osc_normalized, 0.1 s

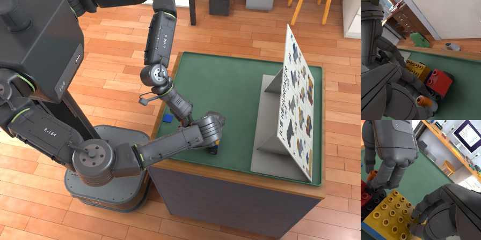R 589 -38 90, 0 1 -100, 2 100 1, 8, tips 12 29 104, 20 50 106, 5 49 105, -8 33 55, -18 33 50. L 486 -14 75, 2 2 -100, -91 41 -1, 13, tips 12 -25 104, 20 -51 105, 5 -52 105, -9 -36 47, -18 -35 43. Base. Camera 691 -512 958, -21 48 -85, 97 24 -10

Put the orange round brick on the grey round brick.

[0.000, 0.000, 0.000, 0.000, 0.000, 0.000, 0.81, 0.000, 0.000, 0.000, 0.000, 0.000, 0.000, 0.000, 0.000, 0.000, 0.000, 0.000, 0.000, 0.000, 0.000, 0.000, -0.001, 0.001, 0.011, 0.000, 0.000, 0.000, 0.52, 0.000, 0.010, 0.000, 0.000, -0.008, 0.000, 0.000, -0.008, 0.000, 0.000, 0.000, 0.000, 0.000, 0.000, 0.000, 0.000, 0.000, 0.000]
